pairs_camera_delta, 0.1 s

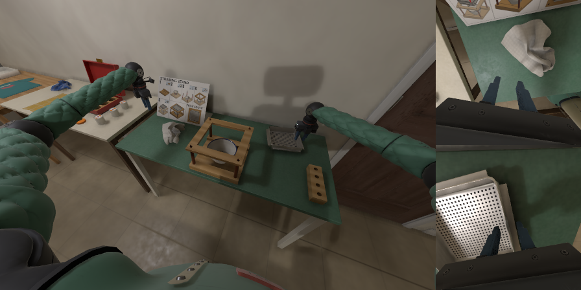R 528 -42 936, 0 70 71, 99 11 -11, 35. L -438 -239 909, 0 70 71, 72 50 -49, 35. Base. Camera 682, 0 -70 -71

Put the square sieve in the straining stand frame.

R: position x=+0 y=+0 z=-1 grip=-35 | L: position x=+0 y=+0 z=+0 | base forward=+0 left=+0 turn_left=+0.0
